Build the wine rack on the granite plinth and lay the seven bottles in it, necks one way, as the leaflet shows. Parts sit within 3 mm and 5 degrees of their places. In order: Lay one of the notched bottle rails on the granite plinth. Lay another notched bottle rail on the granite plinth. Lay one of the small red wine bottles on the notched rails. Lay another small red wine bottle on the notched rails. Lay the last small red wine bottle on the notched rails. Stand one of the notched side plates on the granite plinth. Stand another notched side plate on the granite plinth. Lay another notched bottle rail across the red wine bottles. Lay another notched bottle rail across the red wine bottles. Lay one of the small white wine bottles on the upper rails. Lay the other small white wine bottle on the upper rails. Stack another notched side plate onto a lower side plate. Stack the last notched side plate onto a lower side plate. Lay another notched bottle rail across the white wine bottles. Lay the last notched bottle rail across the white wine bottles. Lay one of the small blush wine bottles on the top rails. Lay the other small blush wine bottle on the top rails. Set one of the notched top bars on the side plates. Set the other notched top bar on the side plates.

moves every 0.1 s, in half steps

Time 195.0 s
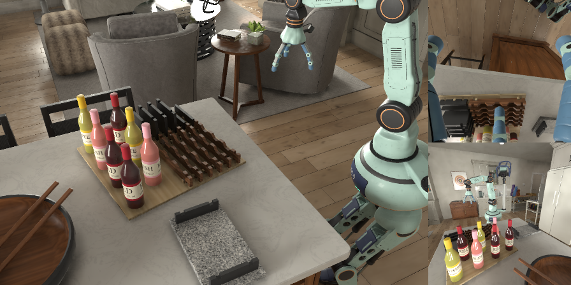C537 R569672609499600500507500400142t500418647i571541647m429541647e634596552

hold
R500492500
R497476499e500478500
R497460499e501456502
R494452499499500503500e502444503
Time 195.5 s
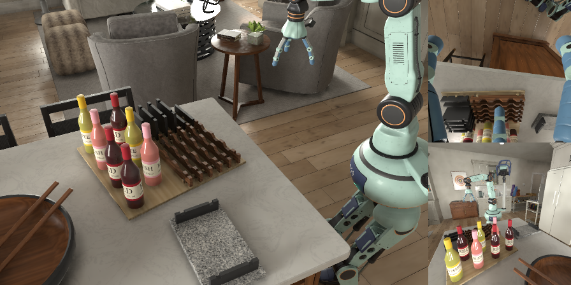C537 R569665609499600500507500400142t500418647i571541647m429541647e634592552

R494462499e502448503
R503472501e501456504
R506488501501500497500e499476503
R503502501
hold
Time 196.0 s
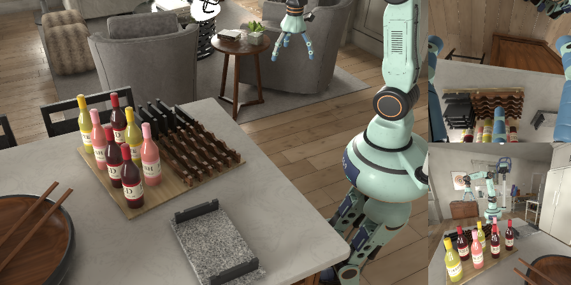C537 R568661609500600500507500400142t500418647i571541647m429541647e634583553

R507496500
hold
R494500499t500503500i497498500m503498500
R481508494500504500500t500512500i490494500m510494500
R467516484500508500500i490494500m510494500
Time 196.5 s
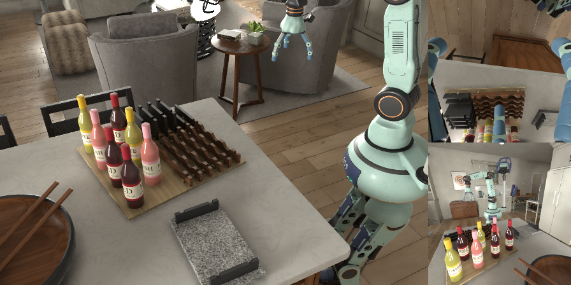C537 R567662608499600500505500400132t500426647i564537647m436537647e634584553

R447530473500512500500t500510499i491495499m509495499
R432544464500518500500t500507499i491495499m509495499
R420554461500522500500t500506500i490495500m510495500
R416558459501524502500t500505500i489494500m511494500
R414560460501526502500t500506500i489494500m511494500
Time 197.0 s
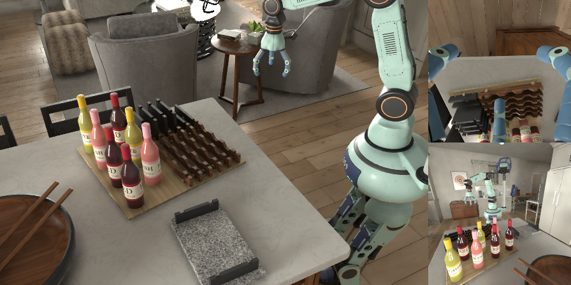C537 R547675598500600500486500401102t500437646i549529647m451529647e622587557

R415558461498528501500t500507500i490494500m510494500
R413558462498532501500t500508500i490494500m510494500
R412556464499536503500t500509500i490494500m510494500
R412556464499536503500t500509500i490494500m510494500
R411556462501538502500t500509500i490494500m510494500
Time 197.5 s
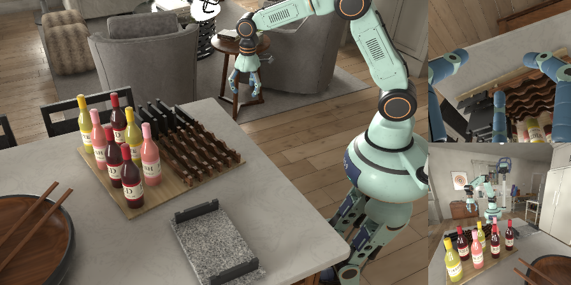C537 R524691587501600500456500410071t500450646i535520647m465520647e603597560

R411556462501538502500t500512500i490494500m510494500
R411554462499536503500t500512500i490494500m510494500
R412554461499534503500t500512500i490494500m510494500
R413554458499534503500t500512500i496498500m504497500
R418552459501532502500t500512500i496498500m504498500
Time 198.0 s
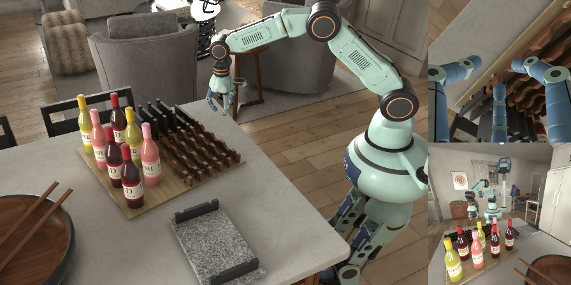C537 R500706576501600500429501429040t500468647i523513647m477513647e582613559

R423548463501530502500t500504500i497498499m503498499
R441540470499524503500t500509497i484491494m516491494
R459532480499516503500t500502499i498499499m502499499
R479518490499508503500t500511497i489494495m511494495
Rt500497501i505503502m495503502
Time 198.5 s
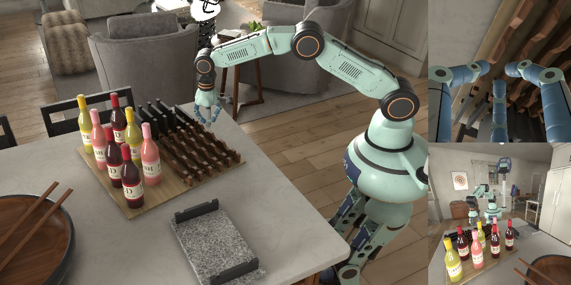C537 R489714569500600500419500441018t500479644i513508643m487507643e571627557

Rt500503499i496498498m504498498
Rt500497503i508505504m492505504
Rt500499502
R503516501m493504503
R504538499
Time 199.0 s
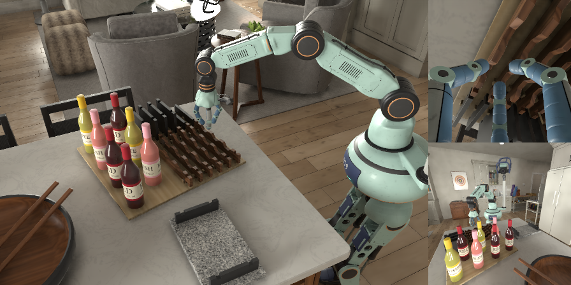C537 R489717570500600500419500441031t500476647i520512647m480512647e571627557

R503552498
R502556499i501500500
R500550500
R500540500
R500522500
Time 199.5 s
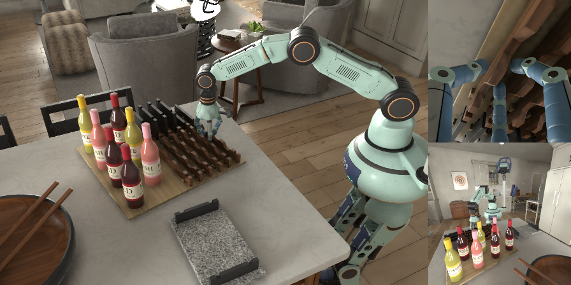C537 R489729569500600500419500441032t500476647i521512647m479512647e569632557

hold
hold
Rt500504500i496498500m503498500
Rt500509499i493496499m507496499
Rt500512495i486492493m514492493
Rt500505500i495497500m505497500
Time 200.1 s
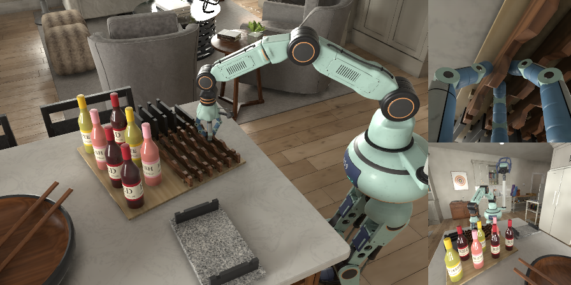C537 R489730569500600500419500441018t500483646i514509645m486509645e569632557

Rt500498501i502501501m502499501
hold
Rm502498501
Rt500514494i485491492m513491492
Rt500525486i471483479m526484479
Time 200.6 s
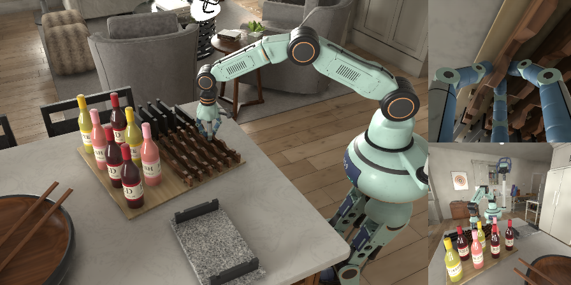C537 R489730569500600500419500441014t500483646i513508645m490507646e569632557

Rt500531479i465479469m532480468
R500498500t500529481i473482475m526482474
R500484500t500529481
R500466500
R503448493498502501500
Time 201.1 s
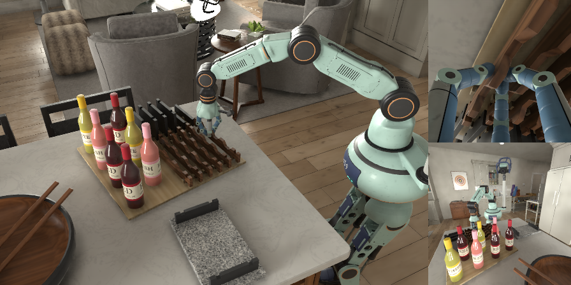C537 R489726569500600500419500441005t500485645i505507642m495507643e569631557

R506440484498504501500
R515438465500510500500
R524438447501518497500m526481475
R529442436501522497500
R532446430501522497500
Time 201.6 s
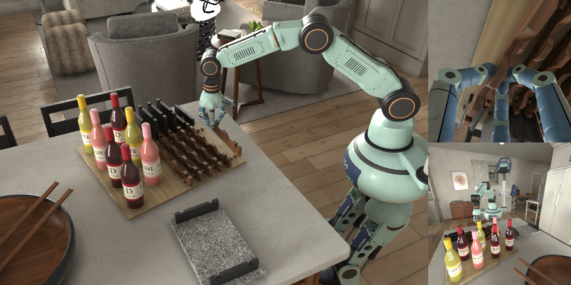C537 R494710559500600500412500452005t500485645i505507642m495507643e577619551

R530452434501520497500
R527458440499520498500
R521468454499516498500
R516478467499510498500
R508488483499506498500
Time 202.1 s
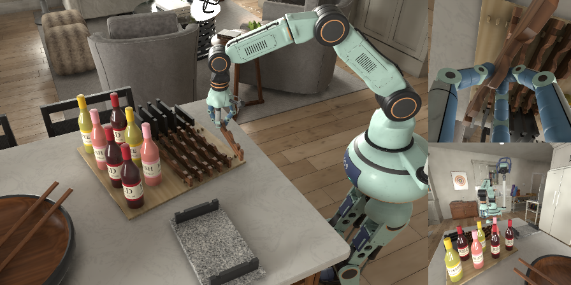C537 R501700544501600500406501466005t500485645i505507642m495507643e583610544

R503496493
hold
hold
hold
B502500507
B505499521
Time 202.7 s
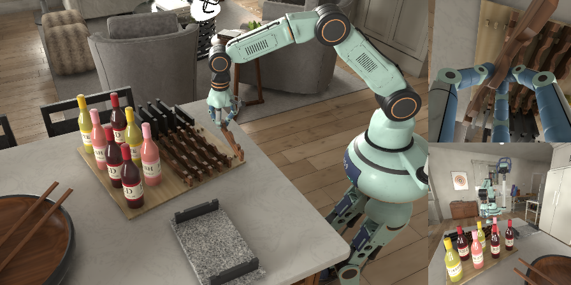C537 R501699542501600500406501467005t500485645i505507642m495507643e583610544

B509498537
B513497551
B516497562
B517497568
B517497567
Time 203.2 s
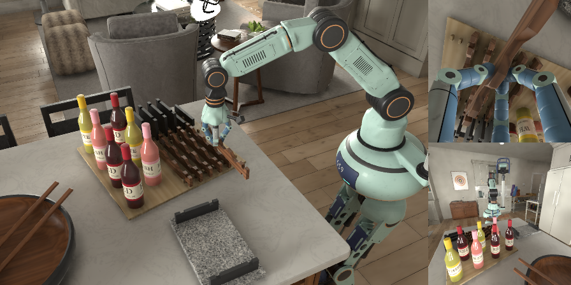C537 R497699514501600500414501449005t500485645i505507642m495507643e578610531

B516498562
B513498552
B510498539
B506499523
hold
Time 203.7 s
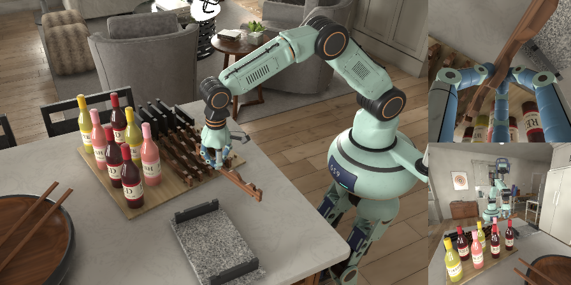C537 R498700488501600501424501435005t500485645i505507642m495507643e574610519

hold
hold
hold
hold
hold
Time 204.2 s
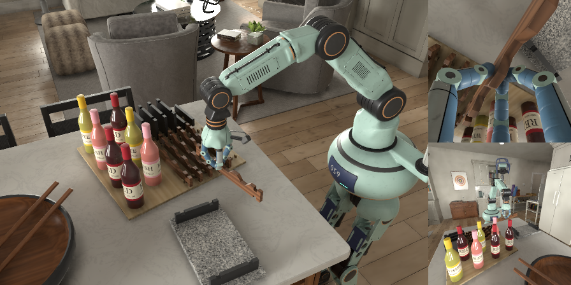C537 R498699488501600500424501435005t500485645i505507642m495507643e575610519

hold
R501500480500504500500
R501500456500508500500
R500498432502512499500
R500494420502516499500
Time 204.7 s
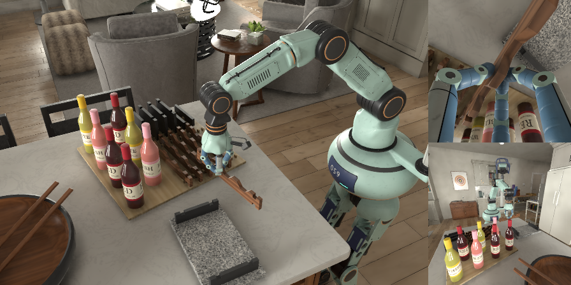C537 R499699480502600501421502439005t500485645i505507642m495507643e573613515

R501486410500520500500
R501482407500520500500
R502482411501520497500
R502488421501518497500
R500502444500512500500
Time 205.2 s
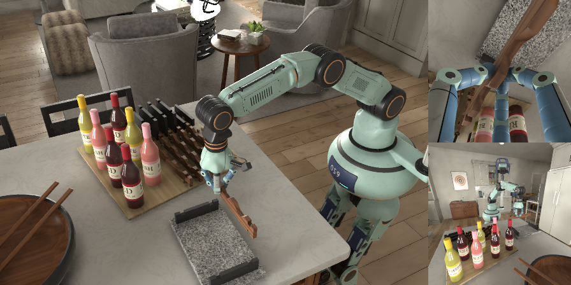C537 R499695456503600502411504454005t500485645i505507642m495507643e570625502

R502514467500508500500
R501512484
R499504496498502501500
hold
hold
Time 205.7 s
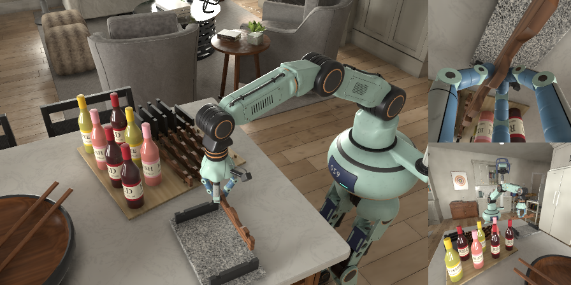C537 R500697452503600502409503458005t500485645i505507642m495507643e569628500

R504524502497500499500
R507548503496498501500
R507566503496498501500
R508570502496500501500
R506560501
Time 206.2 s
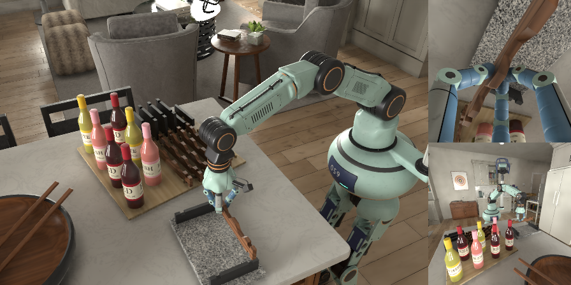C537 R501710452503600499410502457005t500485645i505507642m495507643e569628500

R501542502
R500522500
R500508500
hold
hold
hold
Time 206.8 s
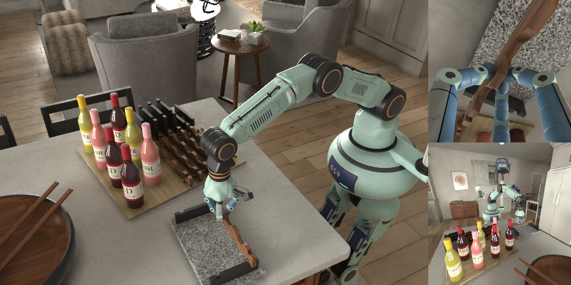C537 R501716452503600498410502457005t500485645i505507642m495507643e569629500

R501500502497500499500
R501502502
R501504502498500501500
R500508500
R500510500
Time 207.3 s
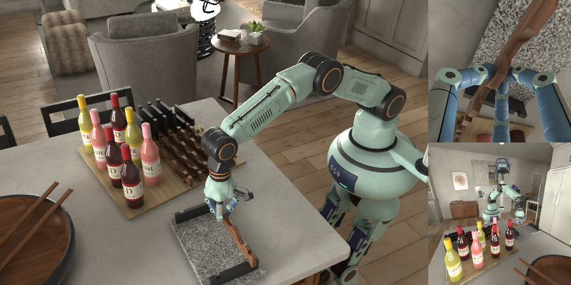C537 R501717452502600497410501457005t500485645i505507642m495507643e569628501

R500510500
R500510500
R500510500
R500510500
R500508500
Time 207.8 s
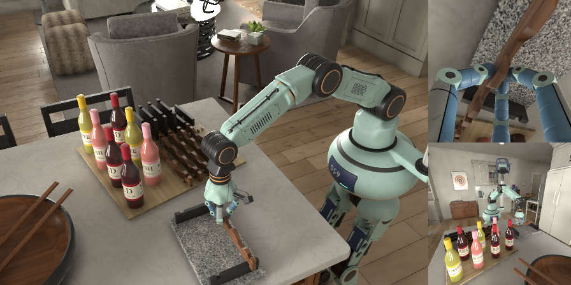C537 R501720452502600497410501457005t500485645i505507642m495507643e568629500

R500508500
R500512500
R500500500
hold
hold
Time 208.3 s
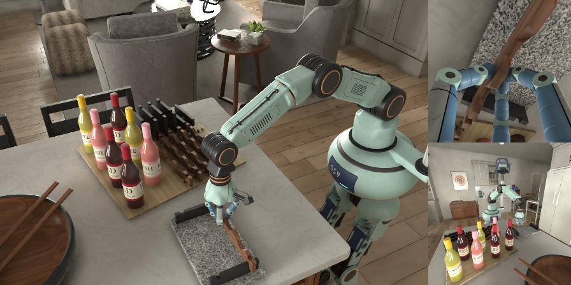C537 R501721452502600497410501457005t500485645i505507642m495507643e568630500

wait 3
Rm526481474
Ri474481475
R502500499
R502500499501500497500
hold
R501502502500502500500
R501502502
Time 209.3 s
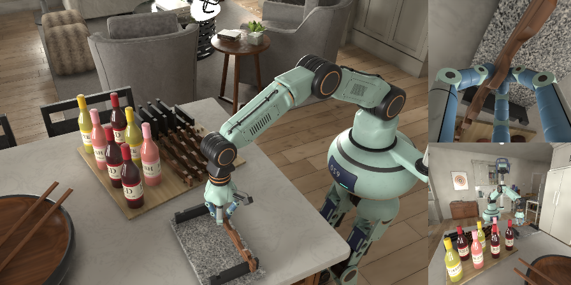C537 R501721452503600497410502457005t500485645i505507642m495507643e568630500

R498502501500498500500
hold
R497500499
hold
R499500498
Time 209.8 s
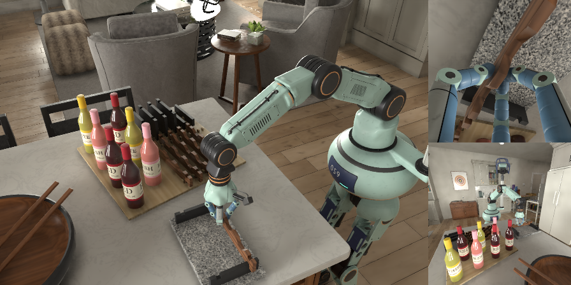C537 R501721452503600498410502457005t500485645i505507642m495507643e568630500

hold
R502500499
R501502502
R501506502
R500508500
